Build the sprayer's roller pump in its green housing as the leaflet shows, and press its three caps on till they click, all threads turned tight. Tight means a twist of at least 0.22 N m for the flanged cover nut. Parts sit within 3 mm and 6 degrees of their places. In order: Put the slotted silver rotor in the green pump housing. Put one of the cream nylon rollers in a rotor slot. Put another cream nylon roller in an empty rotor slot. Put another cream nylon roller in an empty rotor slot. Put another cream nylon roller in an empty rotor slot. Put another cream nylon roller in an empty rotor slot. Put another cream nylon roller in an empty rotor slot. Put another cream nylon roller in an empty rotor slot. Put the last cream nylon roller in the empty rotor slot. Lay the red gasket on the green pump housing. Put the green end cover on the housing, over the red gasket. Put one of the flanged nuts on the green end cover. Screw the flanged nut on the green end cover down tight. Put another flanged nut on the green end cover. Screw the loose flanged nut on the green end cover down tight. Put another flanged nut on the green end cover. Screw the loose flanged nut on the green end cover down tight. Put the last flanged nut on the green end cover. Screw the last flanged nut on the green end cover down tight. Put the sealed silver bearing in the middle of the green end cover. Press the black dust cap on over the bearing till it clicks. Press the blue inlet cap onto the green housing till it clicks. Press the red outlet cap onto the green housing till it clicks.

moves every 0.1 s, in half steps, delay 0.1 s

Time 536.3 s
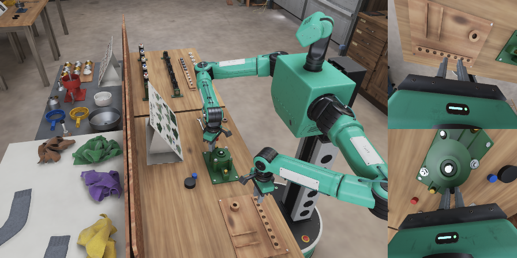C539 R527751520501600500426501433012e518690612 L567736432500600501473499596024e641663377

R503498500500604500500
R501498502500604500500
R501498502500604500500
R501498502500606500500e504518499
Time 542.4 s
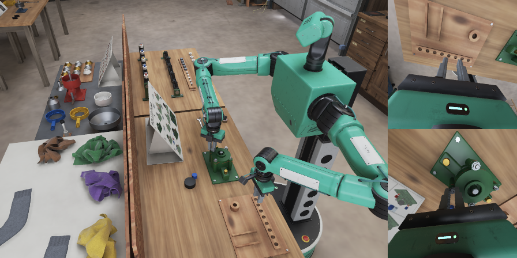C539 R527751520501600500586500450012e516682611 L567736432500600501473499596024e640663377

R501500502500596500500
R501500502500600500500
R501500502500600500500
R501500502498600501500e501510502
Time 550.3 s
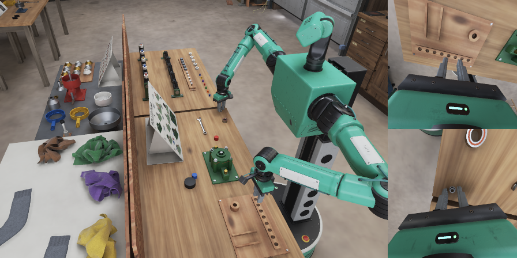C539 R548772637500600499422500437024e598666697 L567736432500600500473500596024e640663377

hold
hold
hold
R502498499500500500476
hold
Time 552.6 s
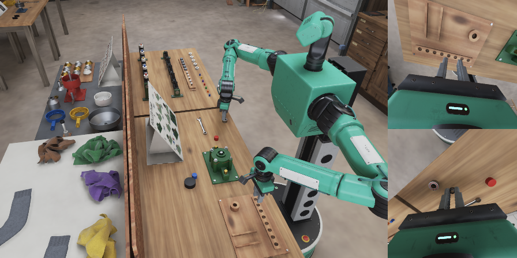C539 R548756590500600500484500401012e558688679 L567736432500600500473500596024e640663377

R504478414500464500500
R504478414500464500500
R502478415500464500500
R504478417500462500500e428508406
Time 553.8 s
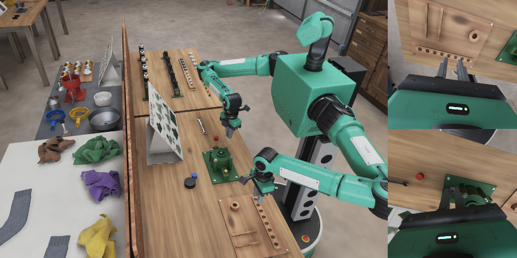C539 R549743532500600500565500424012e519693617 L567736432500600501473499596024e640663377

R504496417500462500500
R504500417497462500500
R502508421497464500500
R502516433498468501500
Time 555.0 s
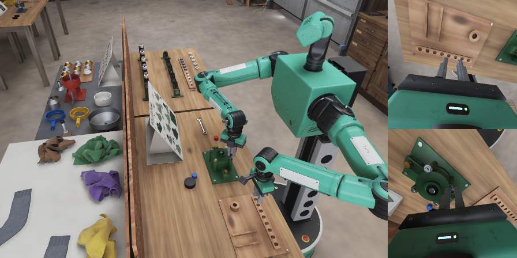C539 R550747505500600500590500456012e518694592 L567736432500600501473499596024e640663377

R499498506
R501498507
hold
hold
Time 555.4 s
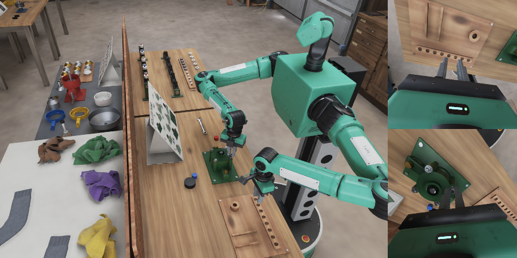C539 R550747506500600500590500456012e518693593 L567736432500600501473499596024e640663377

hold
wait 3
R500506500
R499512498
R500516500
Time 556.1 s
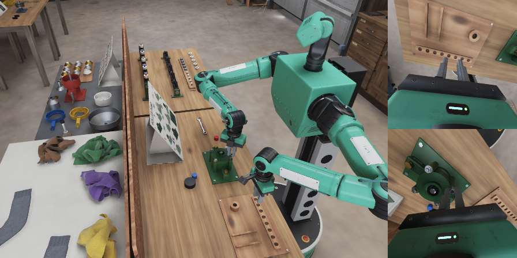C539 R549748506500600500590500456012e518694593 L567736432500600501473499596024e640663377

R501518502
hold
hold
R501502502
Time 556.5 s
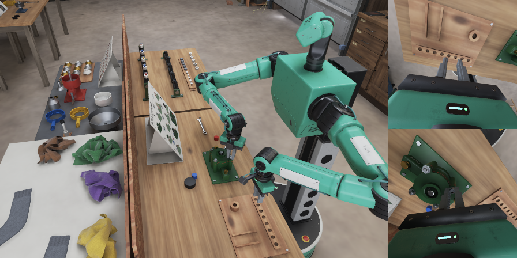C539 R549750505500600500590500456012e518695593 L567736432500600501473499596024e640663377

hold
R501502502500506500500
R501502502500542500500
R501502502500582500500
R501502502500598500500
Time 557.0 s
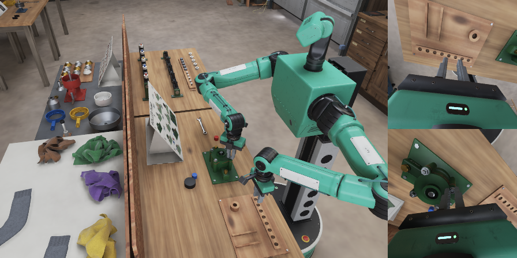C539 R549750505501600500578500437012e519698593 L567736432500600501473499596024e640663377

R501502502500600500500
R501502502500600500500
R501502502500602500500
R501502502500602500500
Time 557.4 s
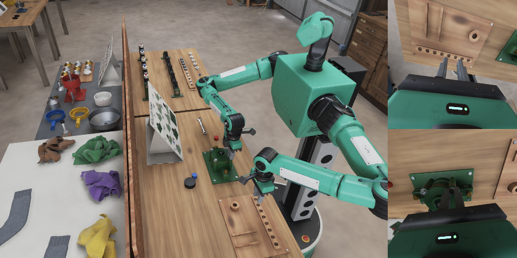C539 R549750505501600501512500401012e521704593 L567736432500600501473499596024e640663377

R501502502500600500500
R501502502500600500500e508522501
R501502502500602500500e500500500
R501502502500600500500
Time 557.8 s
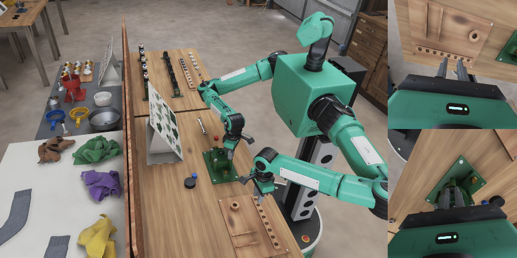C539 R549750505501600500432501427012e522708593 L567736432500600501473499596024e640663377

R501502502500600500500e500500500
R501502502500602500500e497492497
R501502502500602500500
R501502502500600500500e499496498
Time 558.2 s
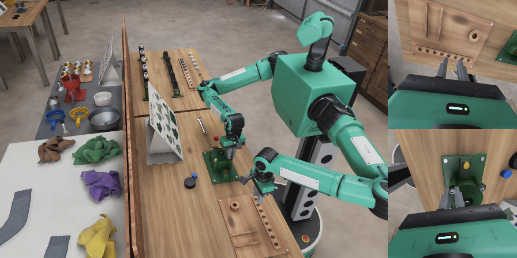C539 R549750505501600500401501485012e523709593 L567736432500600501473499596024e640663377

R501502502500600500500
R501502502500602500500e504508499
R501502502500602500500e499494498
R501502502500600500500
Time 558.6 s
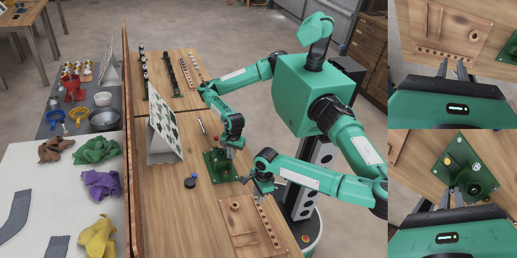C539 R549750505501600500419501558012e523708593 L567736432500600501473499596024e640663377

R501500502500600500500e500502497
R501500502500600500500e497494497
R501500502500600500500
R501500502500600500500e500498500
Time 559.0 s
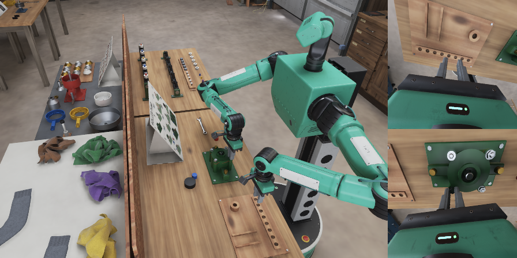C539 R549750505501600500482500598012e523709593 L567736432500600501473499596024e640663377

R501500502500600500500e497492500
R501500502500600500500
R500500503500594500500
R500500503500558500500
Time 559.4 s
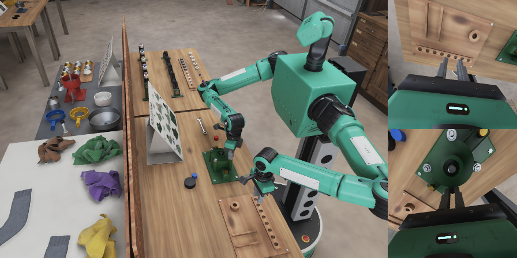C539 R549750505501600500562499578012e524711593 L567736432500600501473499596024e640663377

hold
hold
R501500502501500502500
hold
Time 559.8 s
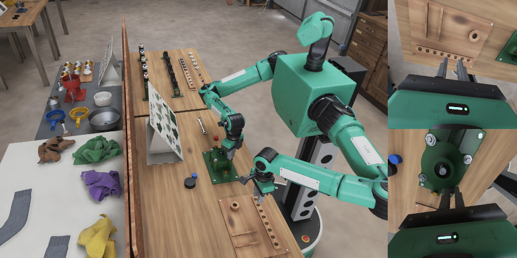C539 R549750505501600500568499573012e525712593 L567736432500600501473499596024e640663377

hold
R500500503500500500510
R500500503500500500508
hold
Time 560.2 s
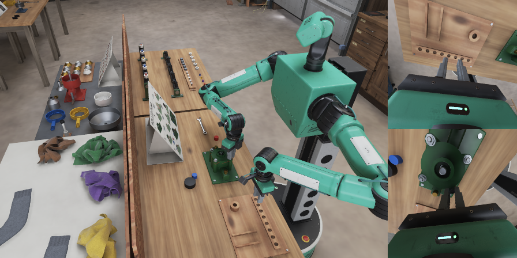C539 R549751505501600501569499572022e525713593 L567736432500600501473499596024e640663377

hold
R503498503500492500500
R503498503500454500500
R501498502498414501500e484466503
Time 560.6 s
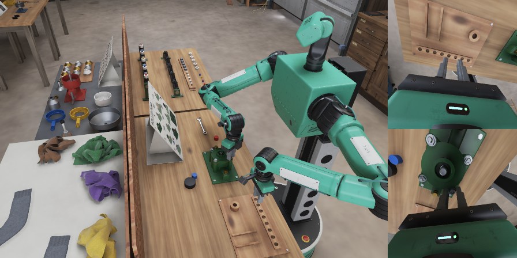C539 R549751505501600501563499577020e524711593 L567736432500600501473499596024e640663377

R501498502498398501500
R503498503500396500500
R503498503502396499500
R501498502500396500500
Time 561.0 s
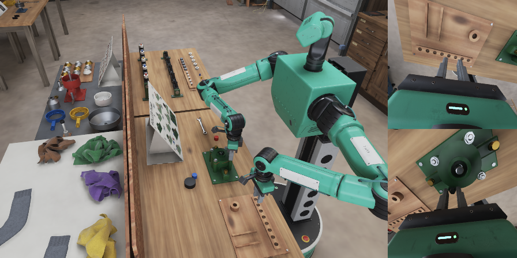C539 R549751505500600501491500600020e521704593 L567736432500600501473499596024e640663377

R501498502499396498500e489466499
R503498503500396500500
R501498502500396500500
R501498502500396500500
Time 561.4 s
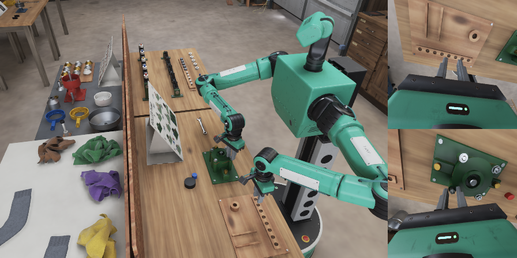C539 R549751505500600500422500562020e519697593 L567736432500600501473499596024e640663377

R501498502500396500500
R501498502500396500500
R503500503500396500500e493470498
R503498503500396500500
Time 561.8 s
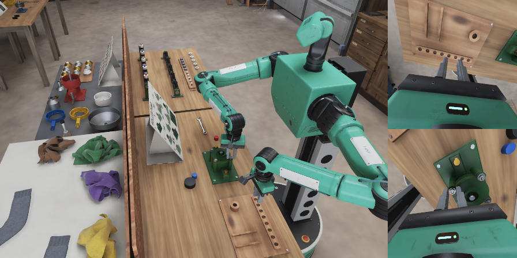C539 R549751505501600500401501487020e517691592 L567736432500600501473499596024e640663377

R501498502500396500500
R501498502500396500500
R501498502500396500500
R501498502500396500500
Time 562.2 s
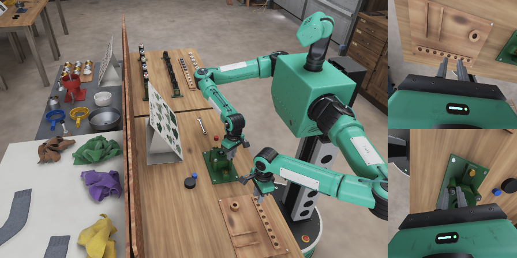C539 R549751505501600501441501419020e517686591 L567736432500600501473499596024e640663377

R500498503500396500500
R503498503499396498500
R503498503499396498500e497478497
R501498502498396501500
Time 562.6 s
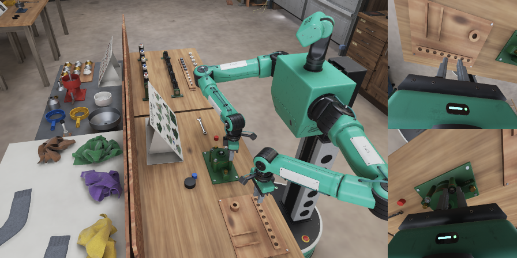C539 R549751505501600501517500401020e516682591 L567736432500600501473499596024e640663377

R501498502498396501500
R503498503500396500500
R503498503500396500500
R501498502500404500500
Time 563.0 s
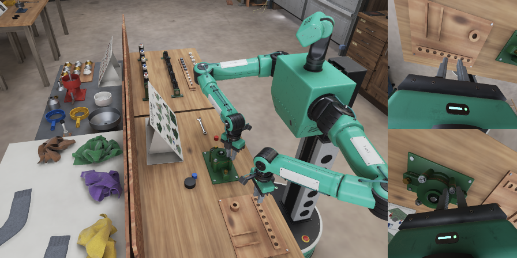C539 R549751505501600500583500444020e516679590 L567736432500600501473499596024e640663377

R501498502500440500500
hold
hold
hold
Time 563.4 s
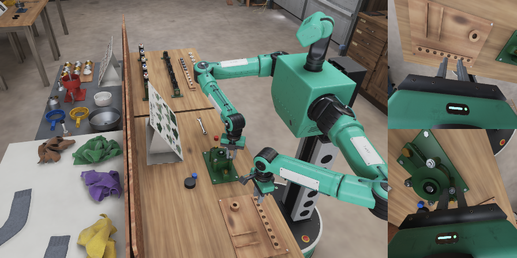C539 R549751505501600501597500477020e516678590 L567736432500600501473499596024e640663377

R501498502500500500480
hold
R503498503
hold
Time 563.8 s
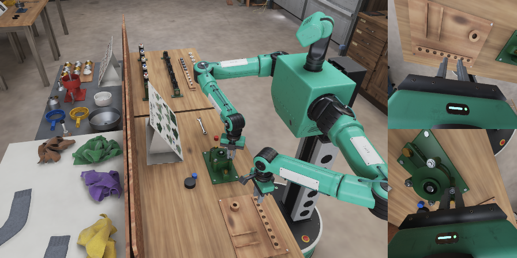C539 R549751505501600501597500477012e516678590 L567736432500600501473499596024e640663377

R503500503500524500500e500500500
R503500503500566500500
R503500503500594500500
R503500503500602500500
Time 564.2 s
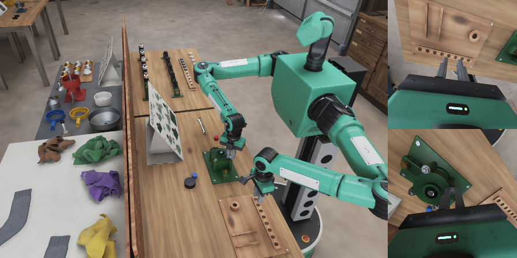C539 R549751505501600501579500438012e516679590 L567736432500600501473499596024e640663377

R503500503500604500500e501514502
R504500502500604500500
R504500502500604500500
R504500502500602500500
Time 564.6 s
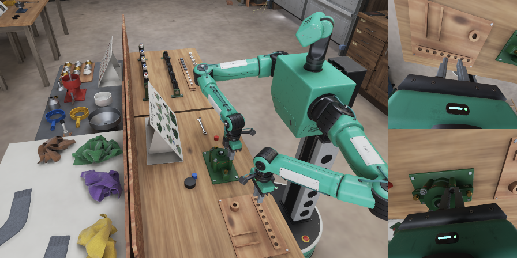C539 R549751505501600500500500400012e516683591 L567736432500600501473499596024e640663377

R504500502500602500500
R504500502500604500500e503518500
R503500500500604500500
R503500500500604500500
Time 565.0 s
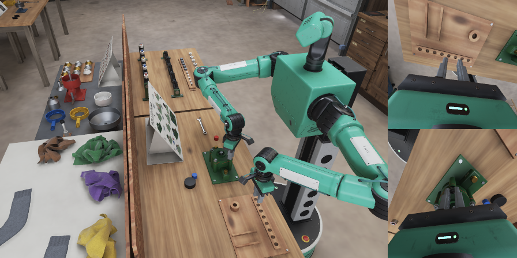C539 R549751506501600501436501423012e517687592 L567736432500600501473499596024e640663377

R503500500500604500500
R503500500500604500500
R503500500498602501500e504520502
R503500500498602501500
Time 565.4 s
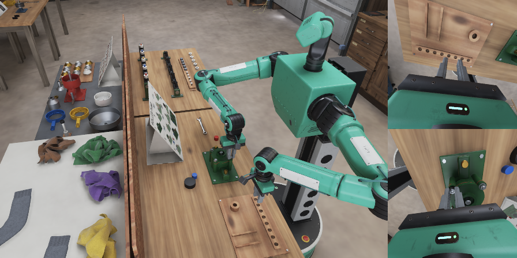C539 R549751506500600501400500492012e517692592 L567736432500600501473499596024e640663377

R503500500500604500500
R502500499499604498500
R500500500498604501500
R500500500498604501500e507524502
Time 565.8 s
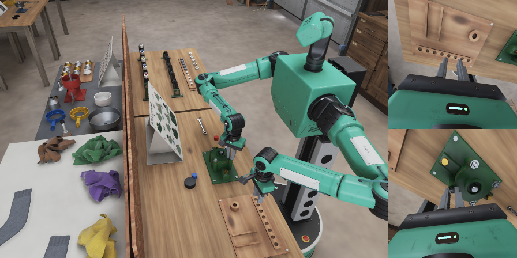C539 R550751506501600501425500566012e519698593 L567736432500600501473499596024e640663377

R500500500498604501500
R500500500498604501500
R500500500498604501500
R498500501498604501500
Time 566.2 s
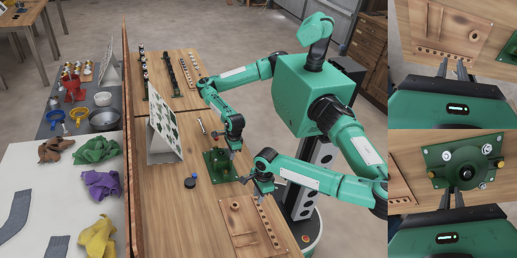C539 R550751505501600501495499600012e521705593 L567736432500600501473499596024e640663377

R500500503498602501500e511528501
R500500503500604500500
R500500503500580500500
R500500503498536501500
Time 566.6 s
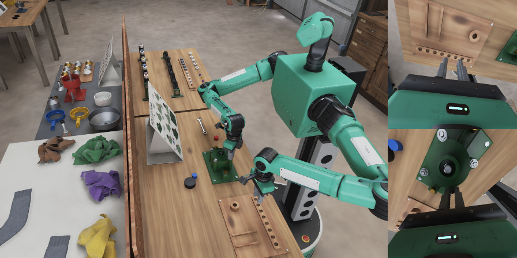C539 R550751505501600500564499577012e524711593 L567736432500600501473499596024e640663377

hold
hold
R500500503500500500510
R500500503501500502508
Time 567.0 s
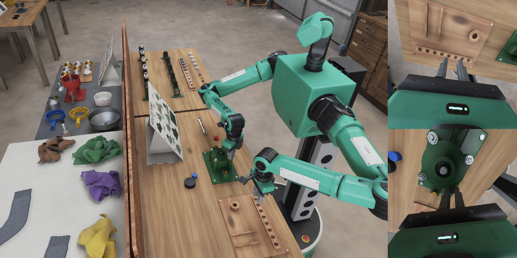C539 R549751505501600500565499576019e524712593 L567736432500600501473499596024e640663377

hold
hold
R503498503500492500500
R503498503499456498500
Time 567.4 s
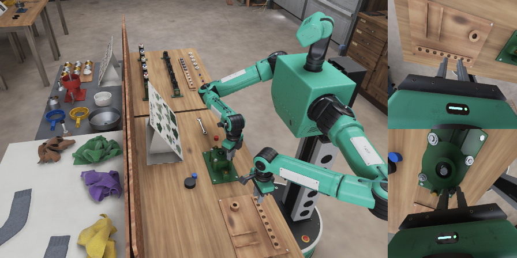C539 R549751505501600501564499577020e524711593 L567736432500600501473499596024e640663377

R501498502499416498500e487468503
R501498502498398501500
R501498502498396501500
R503498503500396500500
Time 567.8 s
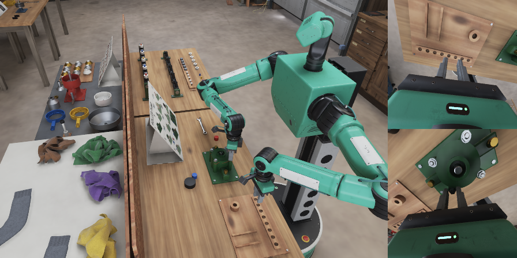C539 R549751505500600500497500600020e521705593 L567736432500600501473499596024e640663377

R501496502500396500500
R501498502500396500500
R501498502500396500500e489466499
R503498503500396500500
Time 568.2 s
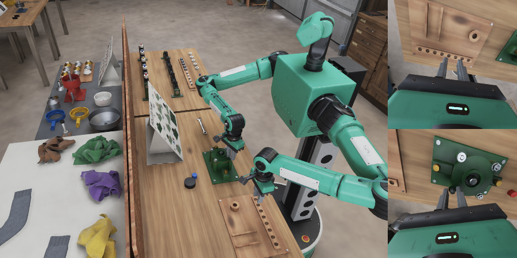C539 R549751505500600500426500567020e519698593 L567736432500600501473499596024e640663377

R501498504500396500500
R501498502500396500500
R501498502500396500500
R501498502500396500500
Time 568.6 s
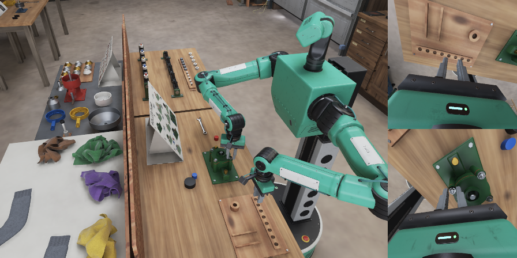C539 R549751505501600500401501483020e518692592 L567736432500600501473499596024e640663377

R501498502500396500500e495472494
R503498503500396500500
R501498502500396500500
R503500503500396500500
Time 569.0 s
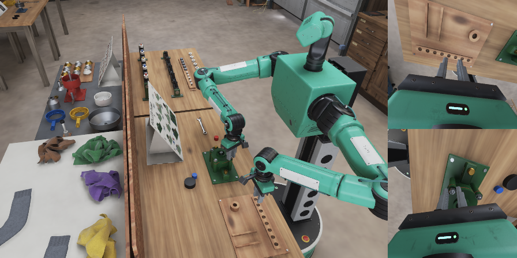C539 R549751505501600501436501423020e517687591 L567736432500600501473499596024e640663377

R501498502500396500500
R501498502500396500500
R501498502500396500500e496478498
R503498503499396498500
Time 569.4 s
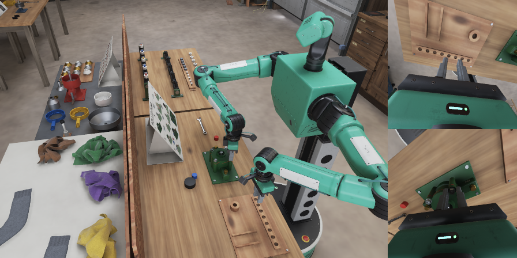C539 R549751505501600501511501401020e516683591 L567736432500600501473499596024e640663377

R503498503499396498500
R500498503498396501500
R501498502498396501500e499480493
R503498500500396500500
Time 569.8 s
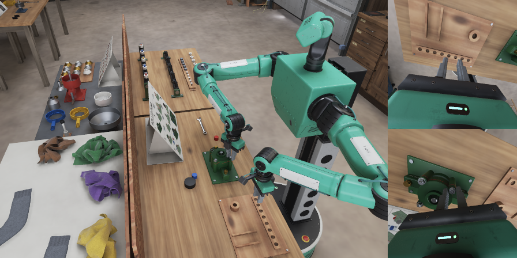C539 R549751505501600500579500439020e516679590 L567736432500600501473499596024e640663377

R503498503500402500500
R500498503500440500500
R500498503
R503498503500498500500
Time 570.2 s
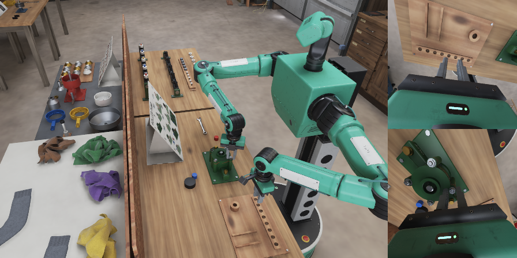C539 R549751505501600501598500481020e516677589 L567736432500600501473499596024e640663377

hold
R501498502500500500480
hold
hold
hold
